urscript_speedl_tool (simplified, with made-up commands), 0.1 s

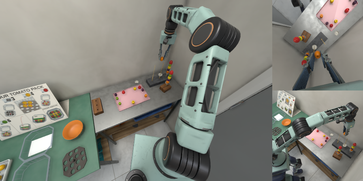R 210 413 657, 0 100 8, -99 -1 13, 26. Camera 717, 0 79 61, 100 0 0

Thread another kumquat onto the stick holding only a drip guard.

speedl(in_tool([-0.056, -0.059, -0.011, 0.00, 0.00, 0.00]), a=5)
rq_move(214)
